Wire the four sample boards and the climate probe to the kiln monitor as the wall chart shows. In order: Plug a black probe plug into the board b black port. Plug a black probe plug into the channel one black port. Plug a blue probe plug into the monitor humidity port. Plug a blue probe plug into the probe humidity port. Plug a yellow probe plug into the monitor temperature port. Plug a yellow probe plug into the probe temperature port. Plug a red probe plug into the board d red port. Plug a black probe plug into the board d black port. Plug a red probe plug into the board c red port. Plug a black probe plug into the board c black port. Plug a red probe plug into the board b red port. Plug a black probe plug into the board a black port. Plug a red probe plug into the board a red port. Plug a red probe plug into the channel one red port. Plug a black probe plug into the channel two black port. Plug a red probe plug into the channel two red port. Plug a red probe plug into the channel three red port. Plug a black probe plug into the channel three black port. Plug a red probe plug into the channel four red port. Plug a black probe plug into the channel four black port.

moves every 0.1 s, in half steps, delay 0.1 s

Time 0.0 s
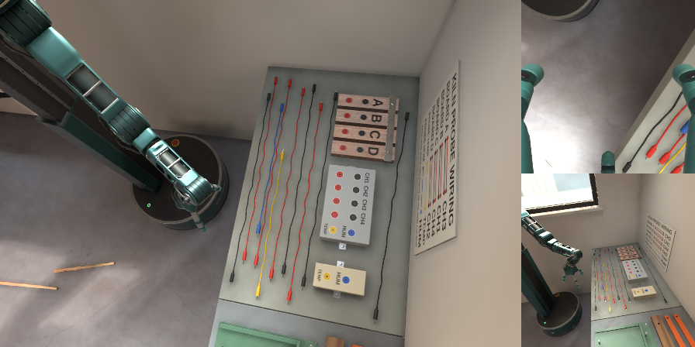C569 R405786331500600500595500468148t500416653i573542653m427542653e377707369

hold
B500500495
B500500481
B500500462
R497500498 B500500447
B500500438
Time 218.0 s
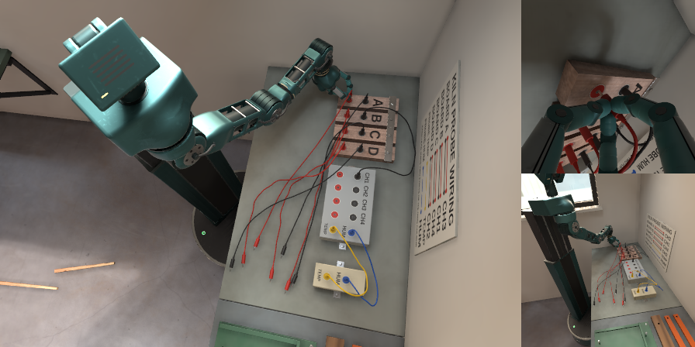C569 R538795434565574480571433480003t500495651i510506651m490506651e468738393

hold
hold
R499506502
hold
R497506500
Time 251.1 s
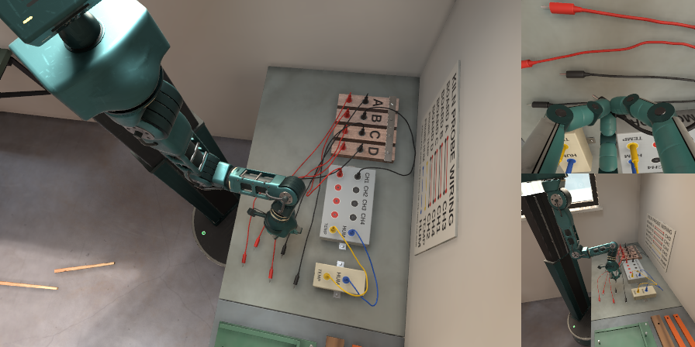C569 R482786309514599498574491567003t500495651i509505650m489506651e424732343

R604478553531492470500
R606482555531494473500
R607488556532496476500
R606496557533496477500
R604502558537498479500
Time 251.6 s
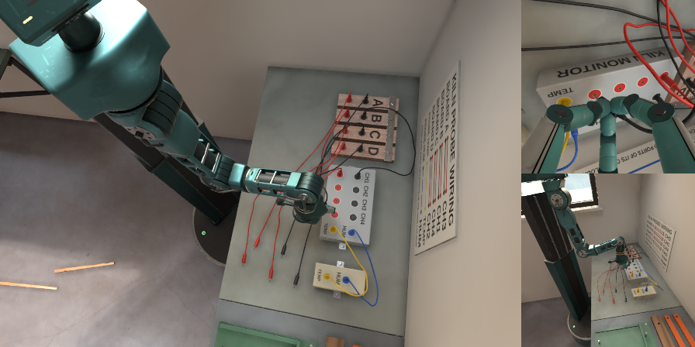C569 R511780325538589526563455564003t500495651i509505650m489506651e437730339

R597514556543506484500
R588526549547512489500
R557530530538512495500
R525526510526512498500
R506516502514508500500
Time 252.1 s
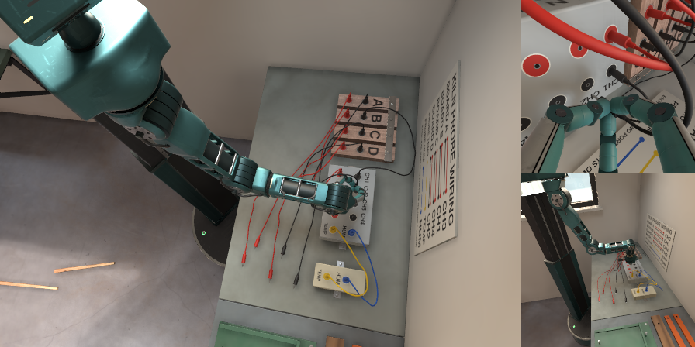C569 R535784340550569553558428539003t500495651i509505650m489506651e453726334

hold
hold
hold
R500508500501500498500
R500514500503500500500
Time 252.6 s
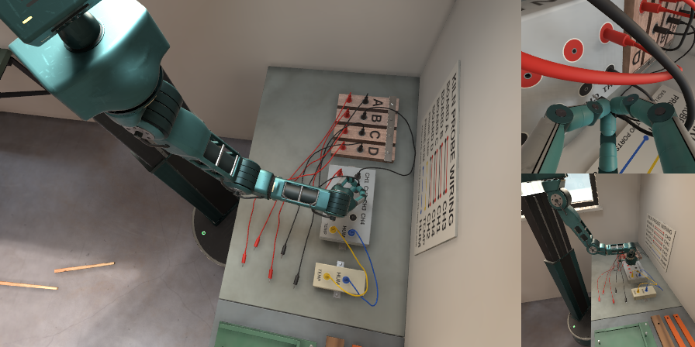C569 R535785340552565555559426532003t500495651i509505650m489506651e454725333

R498516499
R501514498
R501514498
R500514500
R500510500t500503498
